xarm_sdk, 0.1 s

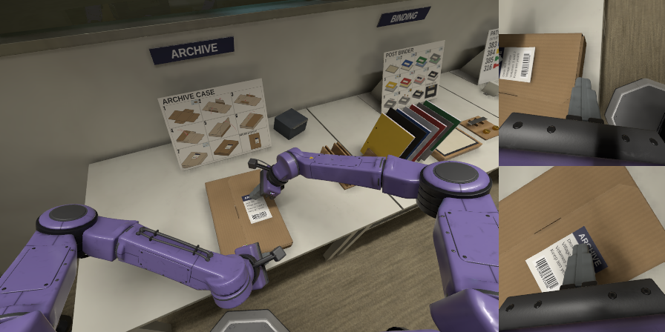R 527 -39 67, 4 50 -87, 100 -8 0, 0. L 311 -56 87, 42 -42 -80, -91 -22 -36, 0. Base. Head -2 50. Camera 127 -4 716, 64 -3 -77, -4 -100 0
right.set_servo_cartesian([527.0, -38.8, 67.2, -180.0, -30.1, 85.3])
right.set_gripper_position(0)
left.set_servo_cartesian([310.6, -56.1, 86.5, -156.0, -28.3, -88.0])
left.set_gripper_position(0)
base.move(0.0, 0.0, 0.0)
head.move(-2.4, 50.4)

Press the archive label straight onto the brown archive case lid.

right.set_servo_cartesian([546.4, -32.6, 61.1, -180.0, -30.1, 85.3])
right.set_gripper_position(1)
left.set_servo_cartesian([289.0, -60.9, 72.3, -173.1, -27.9, -78.4])
base.move(-0.1, 0.0, 0.0)
